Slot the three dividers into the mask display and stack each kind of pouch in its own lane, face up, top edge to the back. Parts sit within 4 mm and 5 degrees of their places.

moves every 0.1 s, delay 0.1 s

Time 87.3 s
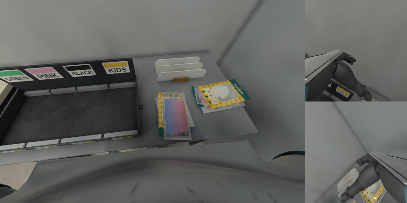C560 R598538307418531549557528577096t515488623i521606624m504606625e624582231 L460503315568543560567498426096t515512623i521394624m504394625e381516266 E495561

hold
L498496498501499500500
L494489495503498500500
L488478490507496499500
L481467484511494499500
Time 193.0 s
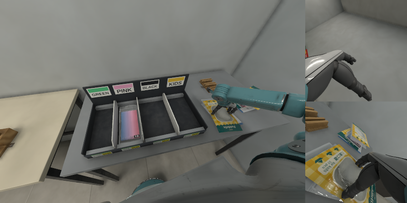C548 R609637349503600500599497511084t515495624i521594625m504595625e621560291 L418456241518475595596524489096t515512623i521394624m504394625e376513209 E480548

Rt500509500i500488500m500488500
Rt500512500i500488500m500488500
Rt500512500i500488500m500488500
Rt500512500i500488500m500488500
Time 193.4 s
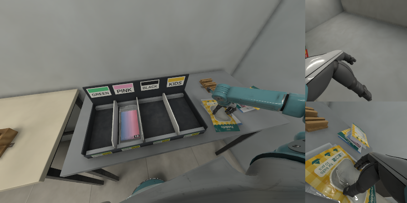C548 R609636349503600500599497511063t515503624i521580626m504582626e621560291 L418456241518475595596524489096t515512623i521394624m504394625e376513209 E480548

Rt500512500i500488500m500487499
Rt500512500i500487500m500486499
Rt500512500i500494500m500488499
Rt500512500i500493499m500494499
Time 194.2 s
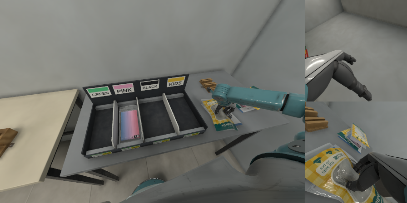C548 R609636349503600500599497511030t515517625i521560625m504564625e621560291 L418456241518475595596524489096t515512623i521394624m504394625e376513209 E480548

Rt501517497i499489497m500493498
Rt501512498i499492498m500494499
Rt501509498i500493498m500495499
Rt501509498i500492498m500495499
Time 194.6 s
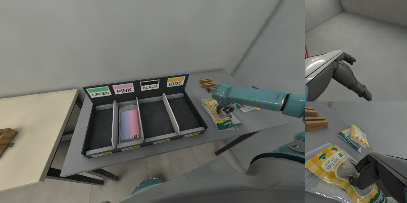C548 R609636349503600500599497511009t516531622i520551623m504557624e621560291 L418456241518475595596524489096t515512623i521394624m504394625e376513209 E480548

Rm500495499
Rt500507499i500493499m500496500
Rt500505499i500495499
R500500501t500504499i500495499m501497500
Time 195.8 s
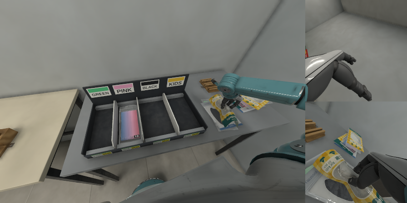C548 R609619349501600501599499512008t515527624i521549625m504551625e624550289 L418456241518475595596524489096t515512623i521394624m504394625e376513209 E480548

R500491500
R500497500
hold
hold
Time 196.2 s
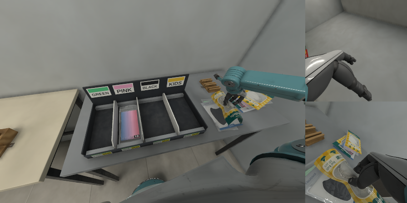C548 R609615349501600500599499512008t515527624i521549625m504551625e625549288 L418456241518475595596524489096t515512623i521394624m504394625e376513209 E480548

hold
hold
hold
hold
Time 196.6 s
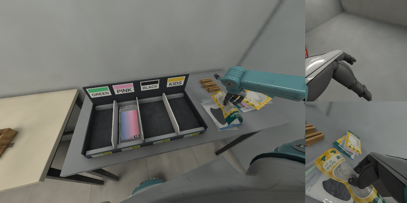C548 R609615349501600500599499512008t515527624i521549625m504551625e625549288 L418456241518475595596524489096t515512623i521394624m504394625e376513209 E480548

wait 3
R499498501500496500500
R498495501500490500500
R497491501500482500500
R496489502500476501500
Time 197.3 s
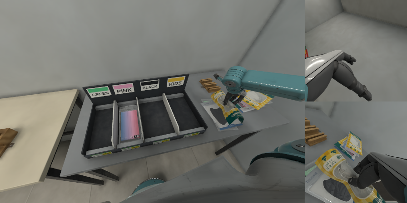C548 R609614349501600500598499522008t515527624i521549625m504551625e626546286 L418456241518475595596524489096t515512623i521394624m504394625e376513209 E480548

R495487503500471501500e508476481
R494486502500468500500e506475480
R493485502500468500500
R492486502500468501500
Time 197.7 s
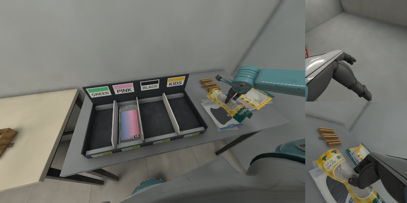C548 R607609350501600500582499557008t515527624i521549625m504551625e628538280 L418456241517475595596524489096t515512623i521394624m504394625e376513209 E480548

R491487503500468501500
R491487502500468500500
R489488502500468500500
R487490502500468501500
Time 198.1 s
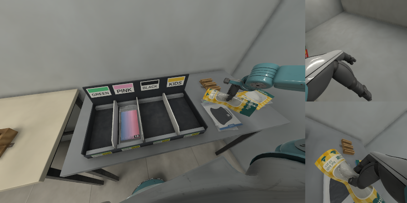C548 R603603351501600500546500589008t515527624i521549625m504551625e629527272 L418456241518475595596524489096t515512623i521394624m504394625e376513209 E480548

R486492502500468501500
R484493501500467501500
R481494501500467500500
R479495501500468500500
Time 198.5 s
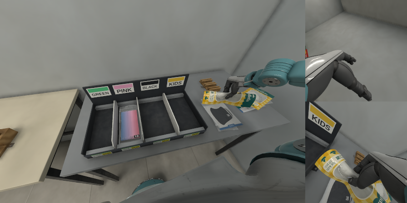C548 R597599351500600500500500600008t515527624i521549625m504551625e628521268 L418456241518475595596524489096t515512623i521394624m504394625e376513209 E480548

R477497500500468500500e501507505
R475499499500467500500
R472500499500467500500
R470500499500467500500
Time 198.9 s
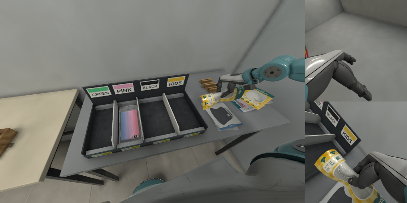C548 R587598351500600500454500589008t515527624i521549625m504551625e628523270 L418456241518475595596524489096t515512623i521394624m504394625e376513209 E480548

R467500499500467501500
R465501498500467500500
R464502498500467500500
R463502498500467500500
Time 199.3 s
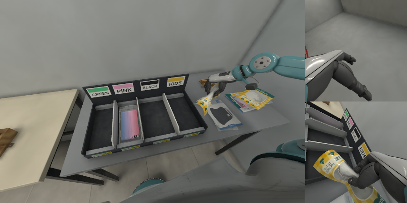C548 R573598351500600500417500556008t515527624i521549625m504551625e628535278 L418456241518475595596524489096t515512623i521394624m504394625e376513209 E480548

R460501498500468500500
R459502497500468500500
R460504497500470500500
R464509498500473499500
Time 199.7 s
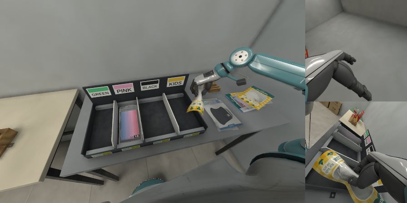C548 R554599349500600500400500505008t516527624i521549625m504551625e619555296 L418456241518476595596524489096t515512623i521394624m504394625e376513209 E480548

R473520498500480499500
R483531499500487500500
R493539499
R498542499500499500500e496511499
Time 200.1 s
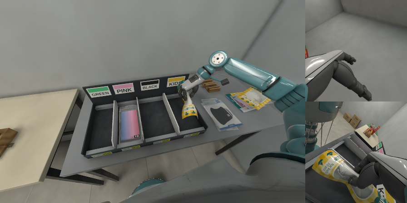C548 R544607348500600500402500479008t515527624i521549625m504551625e612563303 L418456241518476595596524489096t515512623i521394624m504394625e376513209 E480548

R500539500e497509499
R500534500
R500528500
R501521500
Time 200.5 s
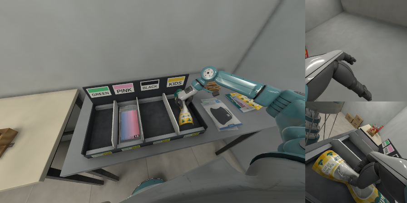C548 R543624348500600500402500478008t516527624i521549625m504551625e610568303 L418456241518475595596524489096t515512623i521394624m504394625e376513209 E480548

R501515500
R500509500
hold
hold
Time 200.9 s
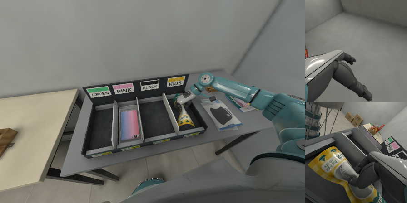C548 R543631348500600500402500478008t515527624i521548625m504551625e609571302 L418456241518475595596524489096t515512623i521394624m504394625e376513209 E480548

hold
Rt500502500i500499500
R500501500t499495501i501509502m500509502
Rt499481501i502531504m500529503
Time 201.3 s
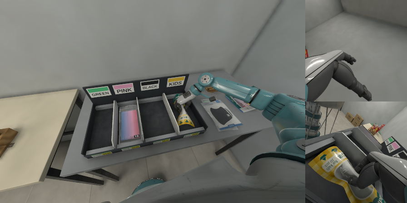C548 R543631348500600500402500478010t515526625i521549625m504553626e609571302 L418456241518475595596524489096t515512623i521394624m504394625e376513209 E480548

Rt500472500i501546501m500539501
Rt501474499i499538499m500535498
Rt501482498i498526496
Rt500493499i500516496m500510498
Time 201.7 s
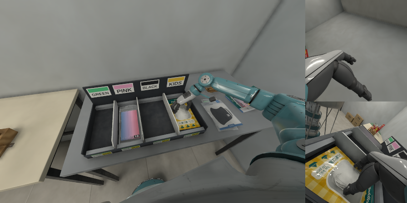C548 R543631348500600500402500478082t515496625i521590628m504594626e609571302 L418456241518475595596524489096t515512623i521394624m504394625e376513209 E480548

Rt500499499
hold
Rt500501500
hold
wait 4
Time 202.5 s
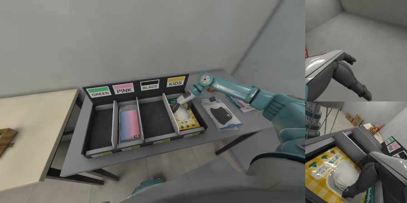C548 R543631348500600500402500478088t515495624i521597627m504598625e609571302 L418456241518475595596524489096t515512623i521394624m504394625e376513209 E480548

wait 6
R500497500
R500493500
R500484500
R500475500
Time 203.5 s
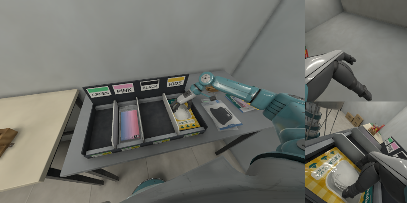C548 R543628348500600500402500478088t515495624i521597627m504598625e610570302 L418456241518475595596524489096t515512623i521394624m504394625e376513209 E480548

R500466500
R500460500
R500466500
R500476500
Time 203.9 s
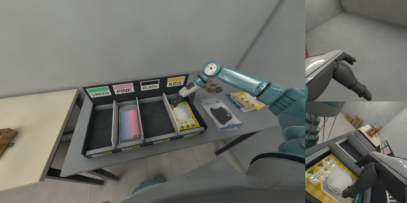C548 R543614348500600501402500478088t515495624i521597627m504598625e611566302 L418456241518475595596524489096t515512623i521394624m504394625e376513209 E480548

R500488500
hold
hold
R500500500
hold
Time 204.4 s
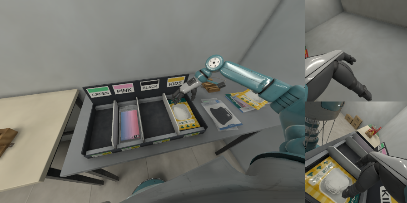C548 R543609348500600500402500478088t515495624i521597627m504598625e611564303 L418456241518475595596524489096t515512623i521394624m504394625e376513209 E480548

hold
B500497499
B499489496
B498476492
B497463488
B496453485
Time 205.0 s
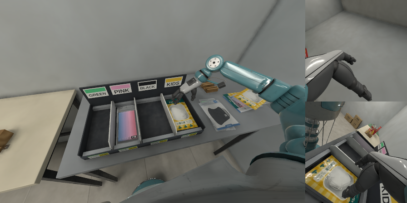C547 R544609348501600500402501478088t515495624i521597627m504598625e613564303 L418456241518475595596524488096t515512623i521394624m504394625e377513210 E480548

B495445482
B494441480
B494440480
B494442481
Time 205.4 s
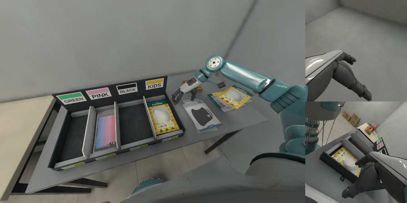C548 R543609348500600500402500478088t515495624i521597627m504598625e612564303 L418456241518475595596524488096t515512623i521394624m504394625e376513209 E480548

B495447483
B496455485
B497465488
B498477492
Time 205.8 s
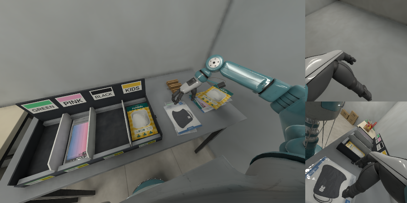C548 R543609348500600500402500478088t515495624i521597627m504598625e613564303 L418456241518476595596524489096t515512623i521394624m504394625e377513210 E480548

B499490496
hold
hold
hold
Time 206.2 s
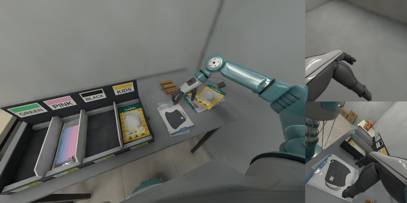C547 R543609348500600500402500478088t515495624i521597627m504598625e611564303 L418456241517475595596524489096t515512623i521394624m504394625e376513209 E480548

hold
hold
hold
R506500504500504500500t500497500m500503500
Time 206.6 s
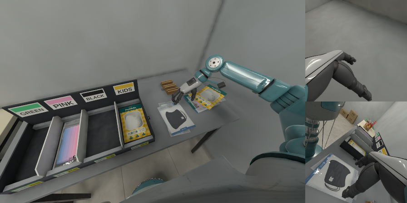C548 R543609348500600500402500478088t515495624i521597627m504598625e611564303 L418456241518475595596524489096t515512623i521394624m504394625e376513209 E480548

R515501509500508500500t500492498i500509497m500509499
R528502516500514501500t500487495i500513495m500514496
R539503522500520501500t500488495i500514494
R547504527500525501500t500493496i500513494
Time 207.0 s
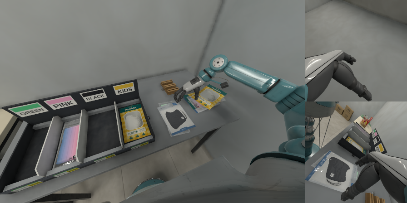C548 R552610354500600500400500494096t515485622i521604625m504609623e616561299 L418456241518475595596524489096t515512623i521394624m504394625e376513209 E480548

R550504529500527501500i500510495
R552504530501527501500
R552503530501527501500
R552503530501527501500
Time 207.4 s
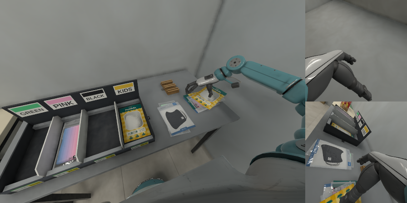C548 R571611365498600500404498529096t515481619i521611622m504613621e620557295 L418456241518475595596524488096t515512623i521394624m504394625e376513209 E480548

R551504530501527500500
R548504528501526500500
R542503525501523500500
R531502519501517500500
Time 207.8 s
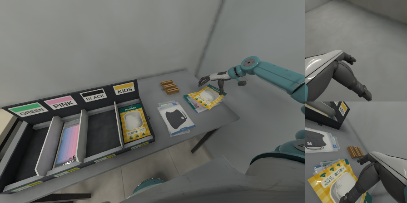C548 R593613378497600502423496564096t515481619i521611622m504613621e620556294 L418456241518475595596524488096t515512623i521394624m504394625e376513209 E480548

R520502512500510500500
R509501506500505500500
hold
hold
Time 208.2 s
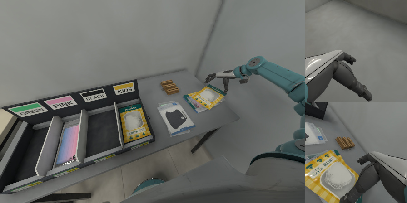C548 R602614384496600503436496577096t515481619i521611622m504613621e619558295 L418456241518475595596524489096t515512623i521394624m504394625e376513209 E480548

hold
hold
hold
R499507498
R497515497500500499500
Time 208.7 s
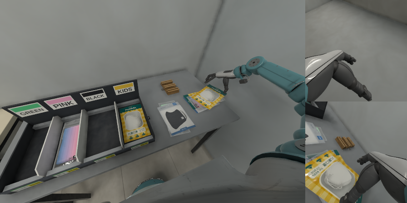C548 R602614384497600503436496577096t515481619i521611622m504613621e619558295 L418456241518475595596524489096t515512623i521394624m504394625e376513209 E480548

R494523495e501502498
R493528494
R495525495
R497520497
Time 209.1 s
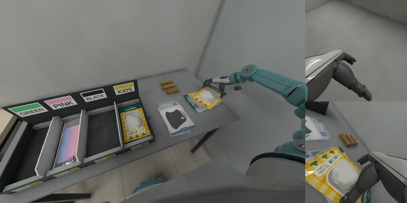C548 R600624381498600503436496577096t515481619i521611622m504613621e619559294 L418456241518475595596524489096t515512623i521394624m504394625e376513209 E480548

R499513499
R500510500
R500509500
R500509500
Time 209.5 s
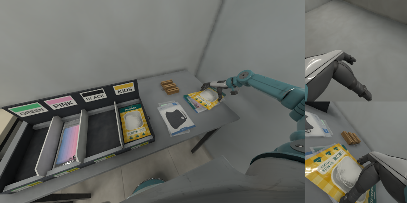C548 R600630381498600503436496577096t515481619i521611622m504613621e618562295 L418456241518475595596524489096t515512623i521394624m504394625e376513209 E480548

R500507500
R500505500i501504497
R500503500i501505496
Ri501505496
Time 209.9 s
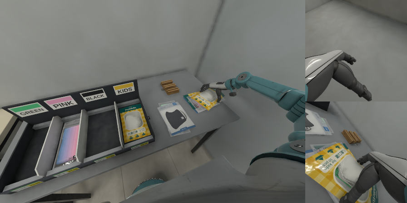C548 R600632381498600503436496577096t515481619i521612622m504613621e618564295 L418456241518475595596524489096t515512623i521394624m504394625e376513209 E480548

Ri501505495
Rm500501500
Ri500499498
Ri499498501m501500500
